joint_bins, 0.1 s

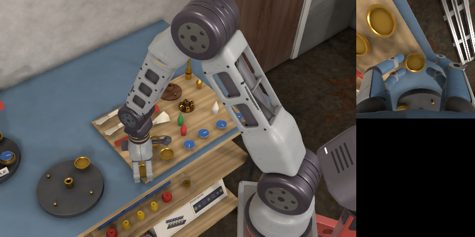R joints 22 29 128 1 23 -127, 681 -156 840, 0 1 -100, -26 97 1, 47, tips 18 -31 146, 18 31 147, -18 32 146, -18 -31 146. Torso joints 390. Camera 484 620 1906, 8 -68 -73, -99 -12 0

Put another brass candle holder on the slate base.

128 128 128 128 128 128 93 128 129 128 128 127 128 128 127 128 128 129 128 128
